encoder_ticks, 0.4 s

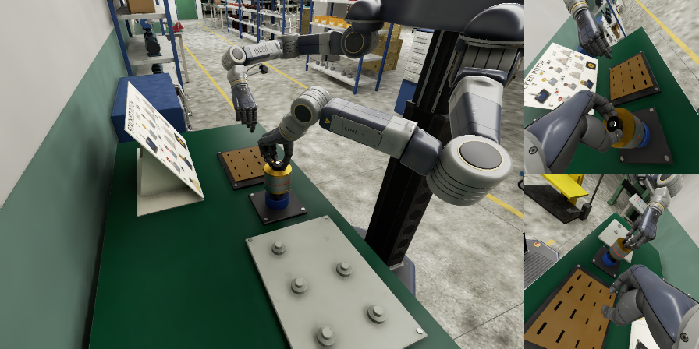R joints 58 81 -89 80 116 -76 -73, 479 -229 155, 0 0 -100, 0 100 0, 14, tips 15 27 124, 15 67 125, 6 43 74, -10 40 66, -21 39 59. L joints 35 71 -83 93 81 -62 -17, 477 21 147, -1 0 -100, -33 94 1, 23, tips 17 -28 124, 23 -66 125, 4 -66 124, -10 -43 56, -22 -42 51. Torso joints 605. Base. Camera 745 612 564, -28 -77 -58, -94 35 -1
2708,2968,1032,2955,3369,1180,1218,14,15,27,124,15,67,125,6,43,74,-10,40,66,-21,39,59,2445,2852,1102,3102,2975,1342,1850,23,17,-28,124,23,-66,125,4,-66,124,-10,-43,56,-22,-42,51,605,0,0,2048

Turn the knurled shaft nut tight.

2708,2968,1032,2955,3370,1179,1218,13,15,27,124,15,67,125,6,44,74,-10,40,66,-21,40,59,2388,2859,1143,2977,3140,1242,1513,9,17,-68,105,21,-45,117,5,-47,116,-11,-43,56,-22,-42,51,605,0,0,2048
